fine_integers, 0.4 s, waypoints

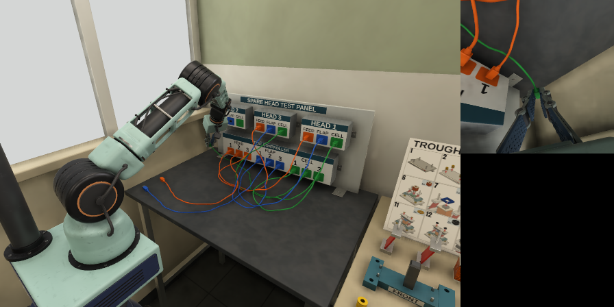R 704 296 107, 26 52 -82, -89 45 0, 13. Base. Camera -134 -508 570, 71 57 -41, 62 -79 -3
70374,29641,10669,-13553,22011,4331,1276,0,0,0

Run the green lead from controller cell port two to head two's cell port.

66833,24810,18475,-8278,24169,2634,0,6,-1,1
